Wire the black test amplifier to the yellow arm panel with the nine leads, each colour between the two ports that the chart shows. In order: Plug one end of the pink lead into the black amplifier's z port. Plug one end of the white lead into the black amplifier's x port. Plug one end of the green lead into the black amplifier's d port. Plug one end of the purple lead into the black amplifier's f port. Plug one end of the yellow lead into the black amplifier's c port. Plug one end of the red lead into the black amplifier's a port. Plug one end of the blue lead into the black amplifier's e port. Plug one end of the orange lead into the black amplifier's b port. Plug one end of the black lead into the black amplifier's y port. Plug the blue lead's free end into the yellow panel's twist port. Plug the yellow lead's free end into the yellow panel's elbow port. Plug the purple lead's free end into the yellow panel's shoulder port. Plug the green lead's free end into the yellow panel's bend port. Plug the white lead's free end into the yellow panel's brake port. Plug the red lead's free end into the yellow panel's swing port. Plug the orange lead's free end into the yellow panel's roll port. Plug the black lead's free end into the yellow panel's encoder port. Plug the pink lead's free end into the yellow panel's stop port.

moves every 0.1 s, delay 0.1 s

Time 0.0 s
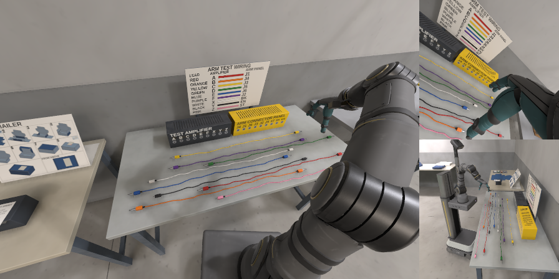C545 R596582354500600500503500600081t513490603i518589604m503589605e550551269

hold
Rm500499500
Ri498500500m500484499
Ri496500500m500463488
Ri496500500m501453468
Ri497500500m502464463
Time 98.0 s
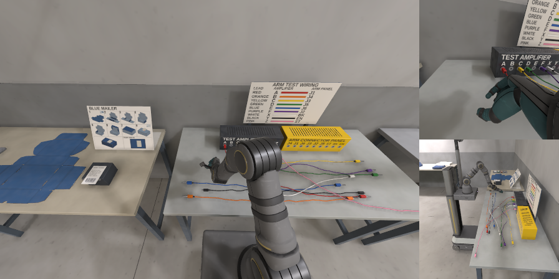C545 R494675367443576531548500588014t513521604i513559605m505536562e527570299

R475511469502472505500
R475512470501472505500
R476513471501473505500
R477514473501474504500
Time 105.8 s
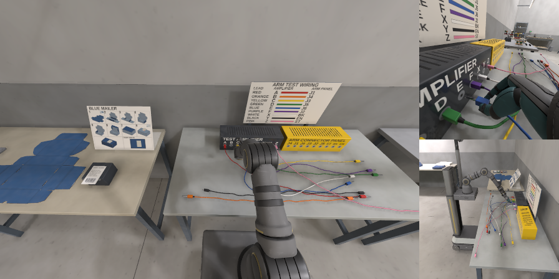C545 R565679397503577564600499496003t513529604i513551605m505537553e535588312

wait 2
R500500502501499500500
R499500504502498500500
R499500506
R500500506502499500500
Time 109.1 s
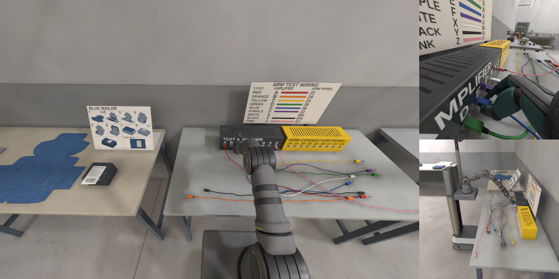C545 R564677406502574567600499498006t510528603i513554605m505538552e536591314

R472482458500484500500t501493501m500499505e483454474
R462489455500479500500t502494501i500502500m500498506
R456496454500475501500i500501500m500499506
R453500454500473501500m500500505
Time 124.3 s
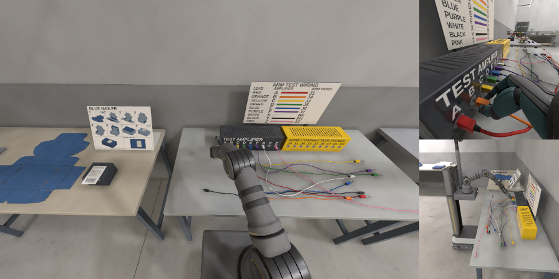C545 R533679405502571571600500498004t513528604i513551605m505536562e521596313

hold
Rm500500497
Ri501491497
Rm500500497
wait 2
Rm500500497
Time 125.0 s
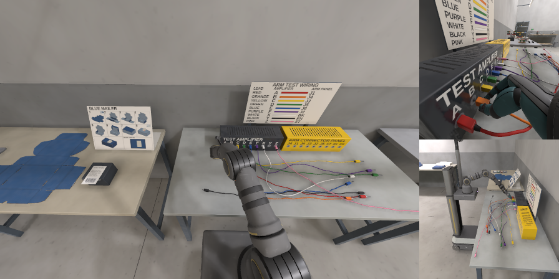C545 R533679405502571571600500498002t513529604i513551605m505536556e521596313

hold
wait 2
R500500503500501500500t502517494i503485494m500501500
R499500505501502500500t503525489i504477489
R498500508501503500500t503526488i504476488m500501499
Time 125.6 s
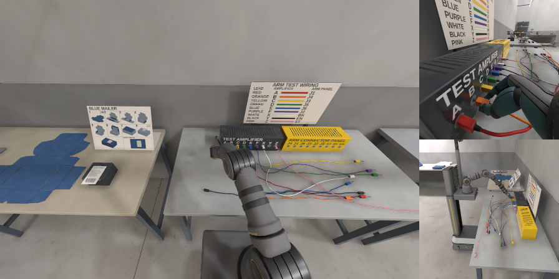C545 R533679405502571571600500498002t513530604i514551605m505537554e521597314

R499499511
R499499514
R500500515t506524489
R500500513
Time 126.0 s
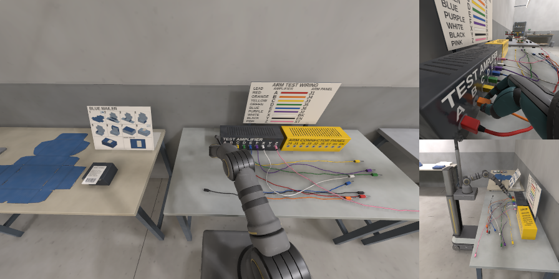C544 R540677411503570571600500497001t511531604i513551605m505538553e529597319

R500500509
hold
hold
R501500504500498500500t506518492i503481492
R502499501t502506498i501493498
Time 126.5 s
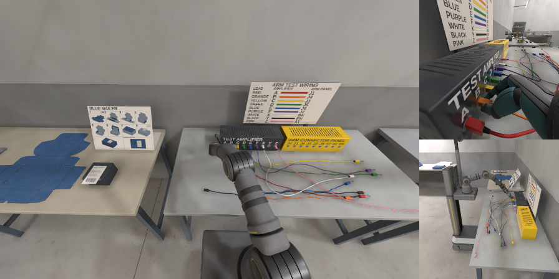C544 R540677413503570571600500496001t510531604i513551605m505538553e530599319

R502494495500497500500t500499500i500501500
R502487488500497500500t500499500
R498480476501493500500t500499500i500501500
R495477464500489500500t500501500
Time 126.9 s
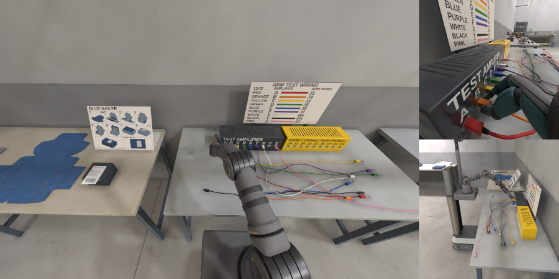C545 R533677407502570571600500498005t509528604i513553605m505538553e521595313

R490482456500483500500t501496500i500503500m500500501
R487489454500478500500t502493500i500505500m500499504
R485496454499475500500t503493500i500504500m500499503
R484500455499473500500i500501500m500499506
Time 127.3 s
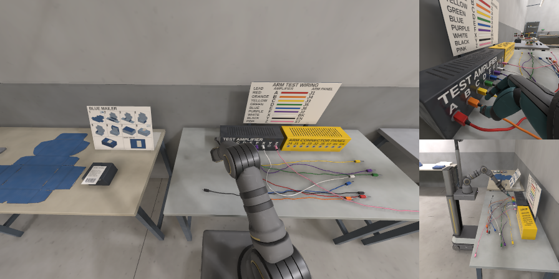C545 R530672395490569571599499515010t511525604i513556605m505537555e520581305

R483502455498473500500i500501500m500500505
R483503455499472500500m500500505
R482503455499472501500m500500502
R482503456499472501500m500500502
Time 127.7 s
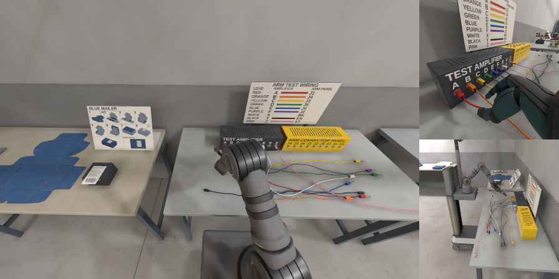C545 R524672382472570565591499541013t512522604i513558605m505536561e521573300

R482504456499472501500t501504500i501496499m500500501
R481505457499472500500t501500501i500499500
R481507457499471500500t501503500i500496500
R481508457500471500500t500498501i499501501
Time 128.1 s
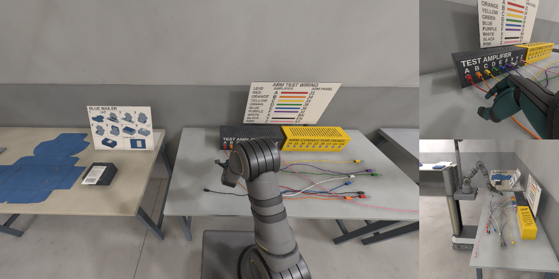C545 R518673368455571554576499565011t513523604i513556605m505536562e526569298

R481509457500471501500t500498500
R481510457500472501500
R481512458499472501500
R481513458499472500500
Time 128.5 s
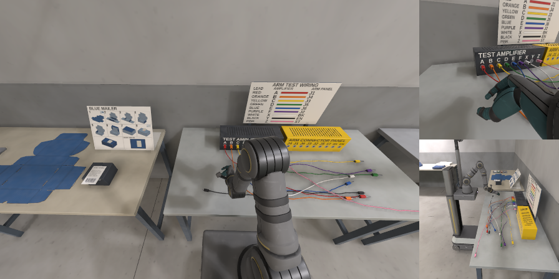C545 R512676355441571539555499584013t513521604i513557606m505536562e530569298

R482514459499472500500
R483514462500474500500
R486513468500478501500
R489510475500483501500
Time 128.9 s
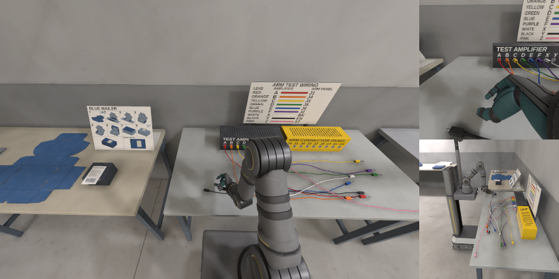C545 R506680343433571521530500595013t513521604i513557606m505536562e532572301

R494507484e499507506
R497503492500494500500
hold
hold
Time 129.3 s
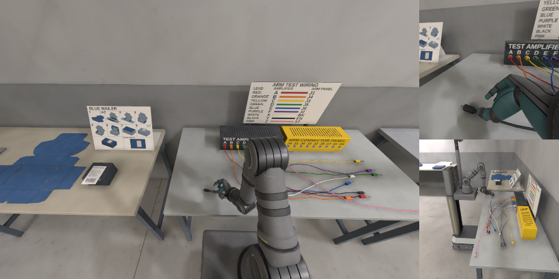C545 R504682337431571513518500598013t513521604i513557606m505536562e532573303

hold
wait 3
R494504501
R487508503
R480514504
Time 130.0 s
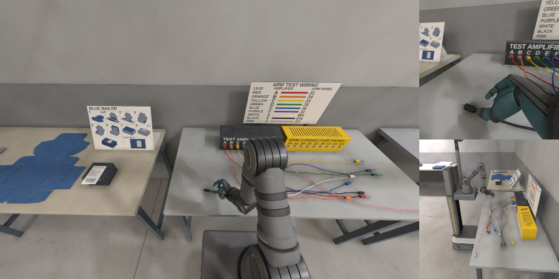C545 R503683337431571513518500598013t513521604i513557606m505536562e531574303

R477517504499501500500
R480518504
R485516503
R491512502
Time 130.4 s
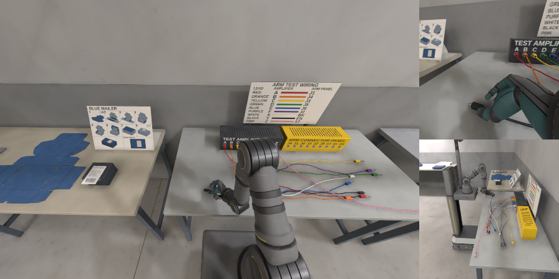C545 R497688339431571513518500598013t513521604i513557606m505536562e527579306

hold
hold
hold
hold
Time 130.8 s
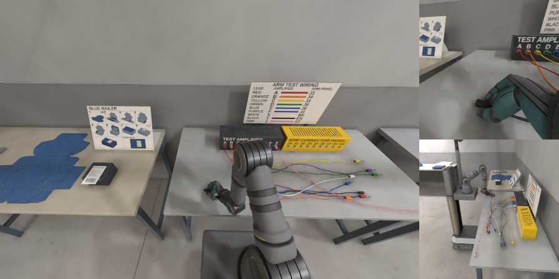C545 R495690339431571513518500598013t513521604i513557606m505536562e527581307

Rt500503500i500496500
Rt500505500i501494500
Rt500505500i501493500
Rt500504500i501493500
Rt499504500i500493500
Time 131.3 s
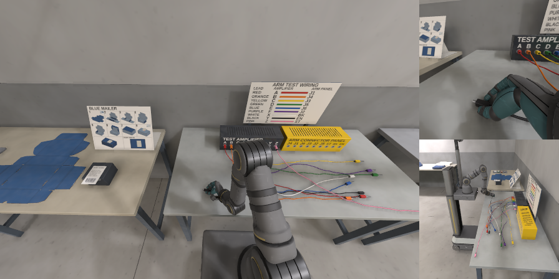C545 R495690339431571513519500598007t513525604i513552606m505536562e527581307

Rt499504500i500493499
Rt500502499i500496498
Rt500506498i501493497m500500499
Rt501510497i502490496m500500497
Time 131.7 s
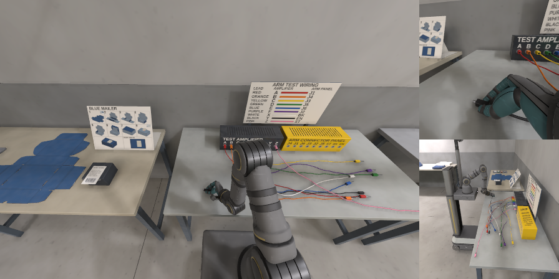C545 R495690339431571513519500598003t513526605i513548606m505536562e527580307

Rt501511497
Rt501509497m500500497
Rt500506498i501494498m500500497
Rt500504499i500495499
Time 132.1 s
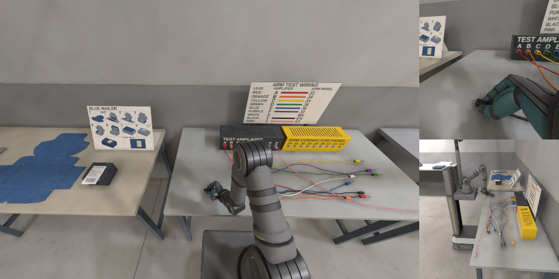C545 R495690339431571513519500598002t513527604i514547605m505536559e527581307

Rm500500498
hold
hold
R502489505t500507498i501493497
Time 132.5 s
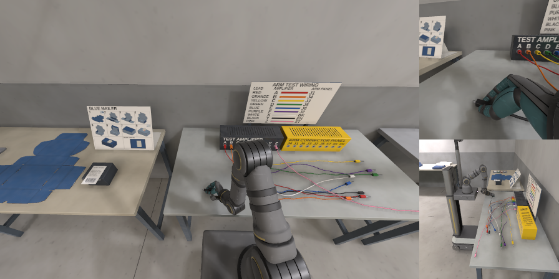C545 R495690339431571513519500598003t513526604i513547606m506536556e527581307

R504478513500501500500t501510497i502490496m500501499
R507466525500504500500t501511497i502490496m500501498
R510461537500509500500t501512497
R512465547500515499500m500500498
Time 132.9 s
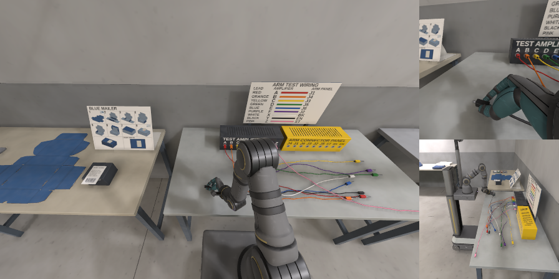C545 R497683344431571515521500598003t513527604i514547606m506537555e529574303

R513472555500521499500
R514481558500525499500
R514486559499527499500t502513496i502486495
R518490558499527499500t502515495i502484494e482504500
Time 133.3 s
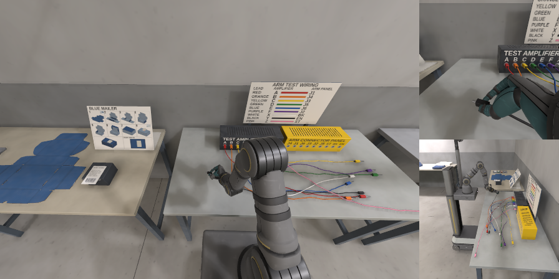C545 R500676359436572527539500592002t513528604i514547606m506537553e529570299

R522492556499528499500t502517493i503482492m500501499e480507502
R530493551499528499500t503519492i504480491
R539494547499528498500t503521491i504478489
R550494541499528498500t503522491
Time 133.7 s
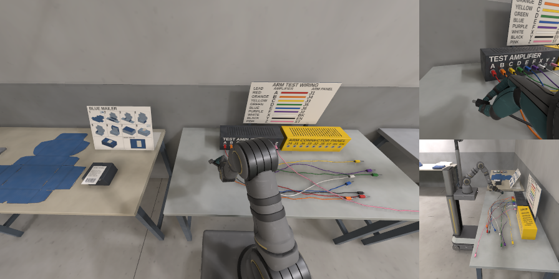C545 R509674378448573545566501575002t513528604i514546606m506538553e523572299

R560496535499527498500i504478489
R568497527499526499500t503522491
R574498521499525499500
R577499515499523499500
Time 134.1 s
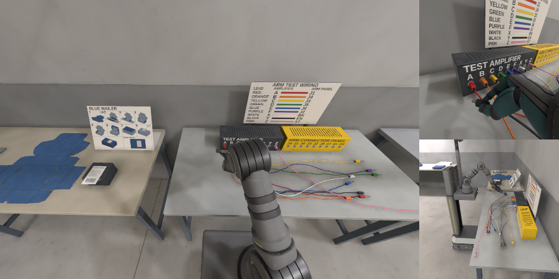C545 R528673387462574556583501555002t513528604i514546606m506538553e522574302

R578499512499522499500t503520492i503480491
R579500509499521499500t503518493i503482492
R579500509499520499500t502512496i501489495
R579500508499520499500t502510497i502489496
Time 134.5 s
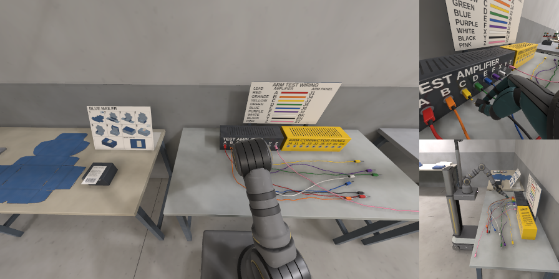C545 R551672391476575562594501535002t513528604i513547606m506538553e525577305

R579500508499520499500
R579500508499520500500t501510497i502489496
R579500508499520500500t501513496i502486495e494533518
R578502507499520500500t501515495i502484494
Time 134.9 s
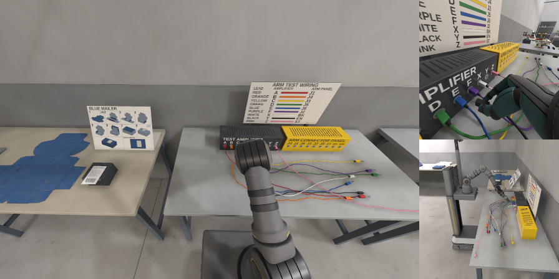C545 R575673394489576564599501516003t514528604i514547606m506538553e527583309

R572503509499518500500t502517494i503482493
R555508514500514499500t502520493i503480491
R536513519501509499500t502522491i504479489
R518515522t502523491i504478489
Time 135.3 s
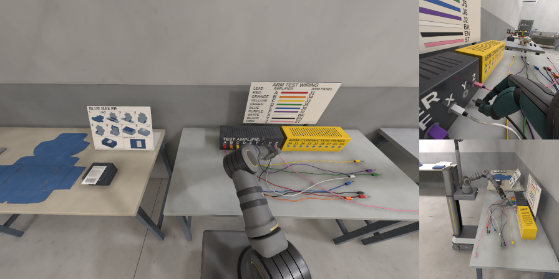C545 R594675397500577564600501499002t513528604i514546606m506538553e520603315

R508514521500502499500i504478489
R503509515
hold
hold
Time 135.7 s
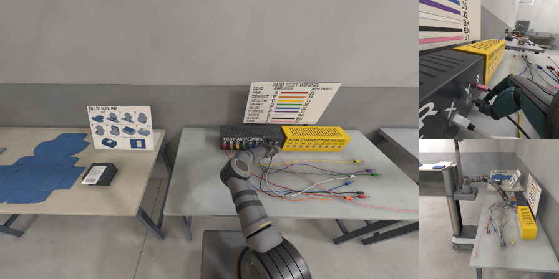C545 R596679402501577564600501497002t513528604i514546606m506538553e520615316

Rt502516494i503484493
Rt502511496i502490496
hold
Rt501511497
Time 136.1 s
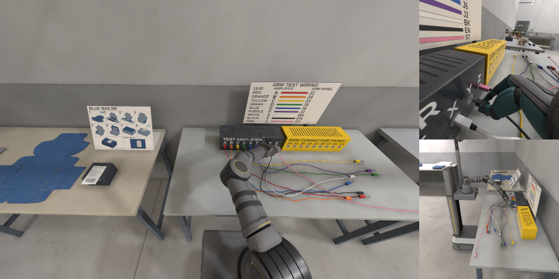C545 R596679402501577564600500497003t514528604i514547606m506538553e520616316

hold
hold
hold
hold
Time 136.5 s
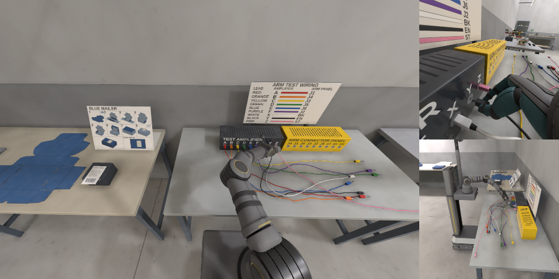C545 R596679402501577564600500497003t514527605i515547606m506538553e520616316

R501500501502501500500
R502501503503502500500
R502501506
R502501507
R501500506
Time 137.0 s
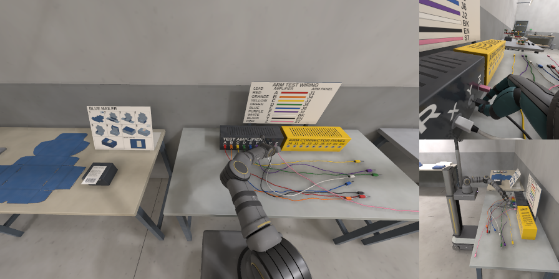C545 R597679404503575566600500496003t514527605i515547606m506538553e521618317

hold
hold
Rt502512496i501488496
Rt503514495i502486494
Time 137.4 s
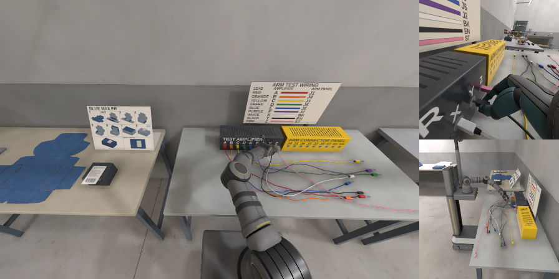C545 R597679404503575566600500495003t513528604i514547606m506538553e521619317

Rt503516494i502484493
R500500501t504520492i503479490
R499500502501502500500t504524489i503475487
R499501503502503500500t504523490i504477489
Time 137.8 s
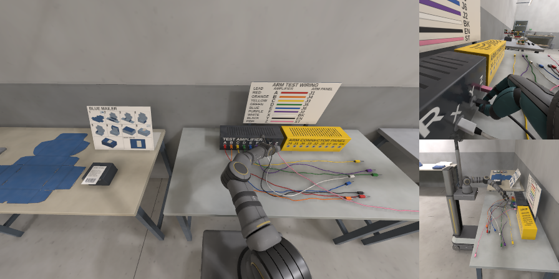C545 R597679404503575566600501495002t513528604i513547606m506538552e521619317

R499501503502504500500t504524489i505476487
R499501503501503500500t504525488i505474486
R499500503500503500500
R499500503500503500500
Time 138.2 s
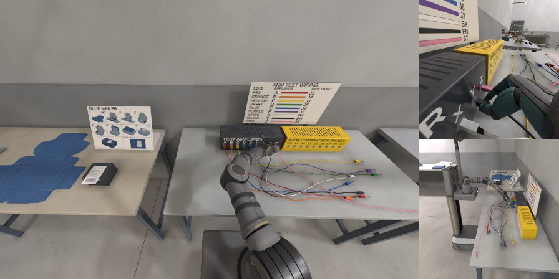C545 R597679405505574567600501491001t513529604i514547606m506538552e520622316

R499500504500503500500
R499500504
R499500504500502500500
R498500504500502500500
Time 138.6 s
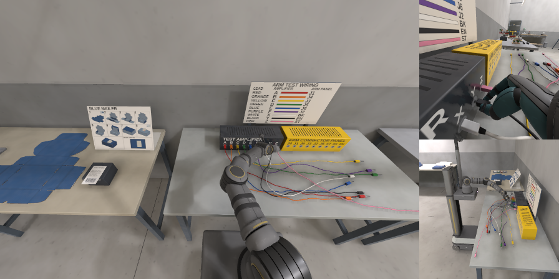C545 R596679405507574567599501489001t512529604i514547606m506538552e520625316

R498500505500503500500
hold
R498501505500503500500
R498501506
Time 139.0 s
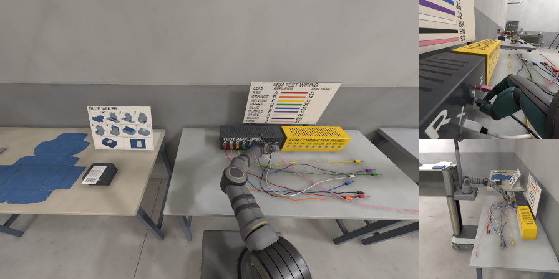C544 R603677411508574566599501487001t512529604i514547606m506538552e529624320

R498501507500502500500
R498500508
R499500510
R499500511
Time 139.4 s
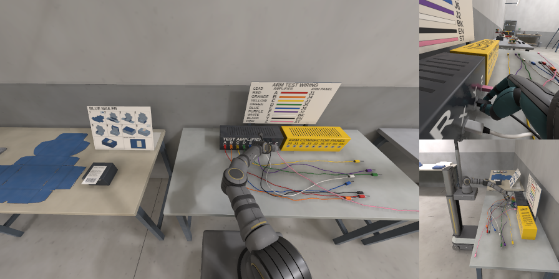C544 R603677412510574566599501485001t512530603i514548606m506538552e529626320

Rt506523490i505473486
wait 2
R498501506
hold
Rt509523490
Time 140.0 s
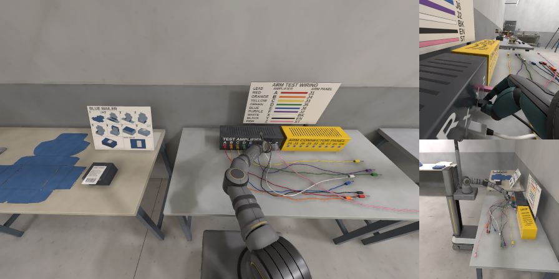C544 R603677413510574566599501485000t510531603i513548606m506538552e531626320

Rt507517493i504479490
R499501505501498500500t502506499i501492498
Rt500499500i500501500
R500501503501497500500t500498500
R501501500500496500500t501500500i500498500
R501500498500496500500t500499500i500498499
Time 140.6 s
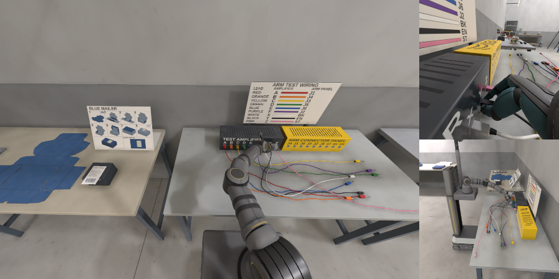C545 R596679408509574567599501486003t510529603i513551607m506538552e522628316

R501500497500496500500t500497500i500501499
R501500497500496500500t501491500i500507498m500499504
R502499496500496500500t501496501i500504499m500500503
R502496495t502493501i500507499m500499505
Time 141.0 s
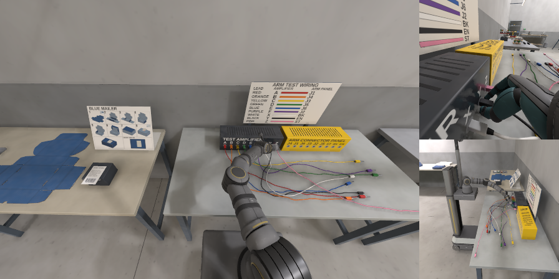C545 R596679408507574567599501490009t511524603i513554605m506538554e522626316

R502491491500498500500t502497501i500503500m500500503
R501482483m500499505
R500474473m500500504e482459496
R500470462m500499503e482442492
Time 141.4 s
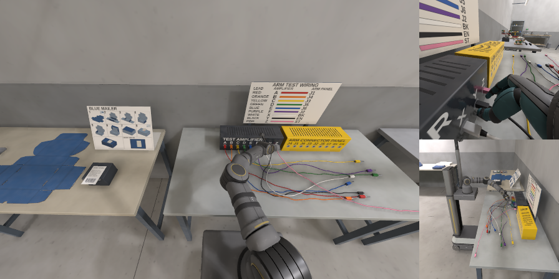C545 R596675404505574567600500492015t513520604i513559605m506537560e519618316

R499472455m500500502e490430489
R499479456e502427487
R499486463e518430486
R499492476e519449489
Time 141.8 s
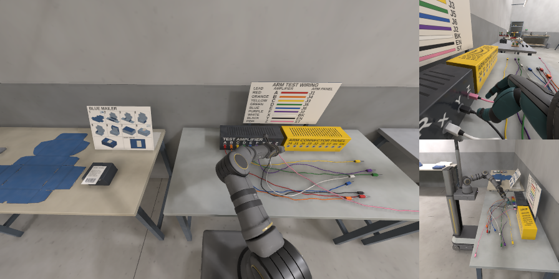C545 R596668392505573568600500492015t513520604i513559605m506537562e518597313

R499495487e515470493
hold
hold
hold
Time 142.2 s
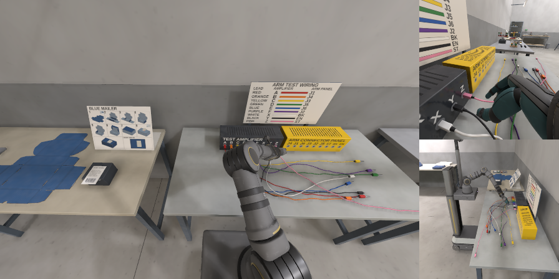C545 R596666389505574567600500492015t513520604i513559605m506537562e521590311

R501500499
hold
hold
B500496500
B500490500
